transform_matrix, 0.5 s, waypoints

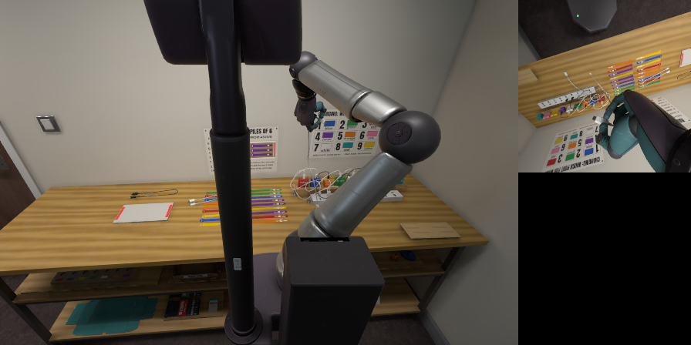R 473 -101 540, 64 -65 -41, -13 44 -89, 2, tips 18 35 106, 18 59 108, 7 45 63, -10 43 56, -22 42 51. Base. Camera -353 116 823, 85 0 -52, 0 -100 0
matrix: -0.761 -0.130 0.636 0.473 -0.620 0.436 -0.653 -0.101 -0.193 -0.891 -0.412 0.540; gripper: 0.002; thumb: 0.018 0.035 0.106; index: 0.018 0.059 0.108; middle: 0.007 0.045 0.063; ring: -0.010 0.043 0.056; little: -0.022 0.042 0.051
base: 0.000 0.000 0.000

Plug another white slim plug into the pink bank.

matrix: -0.760 -0.130 0.636 0.472 -0.620 0.437 -0.652 -0.102 -0.194 -0.890 -0.413 0.540; gripper: 0.000; thumb: 0.020 0.052 0.095; index: 0.023 0.041 0.096
base: 0.010 -0.146 -0.001
